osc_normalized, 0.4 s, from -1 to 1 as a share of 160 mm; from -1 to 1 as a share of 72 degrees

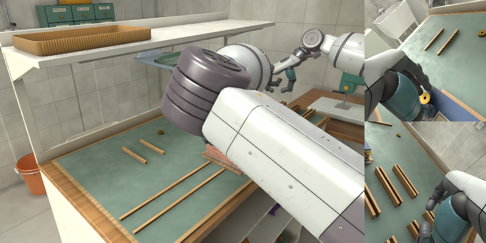R 928 -432 125, 0 0 -100, 75 66 0, 14, tips 24 34 133, 26 82 135, 9 54 93. L 824 7 88, 1 -1 -100, -27 -96 1, 29, tips 22 -33 153, 33 -82 154, 9 -82 154. Base. Camera 236 527 519, 76 -49 -43, -55 -83 -2

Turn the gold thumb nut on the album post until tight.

[0.000, 0.000, 0.000, 0.000, 0.000, 0.000, 0.77, 0.000, 0.000, 0.000, 0.000, 0.000, 0.000, 0.000, 0.000, 0.000, 0.006, 0.006, -0.008, -0.001, -0.005, 0.528, 0.57, 0.001, -0.022, -0.001, 0.000, 0.005, 0.000, 0.000, 0.007, 0.000, 0.000, 0.000, 0.000]
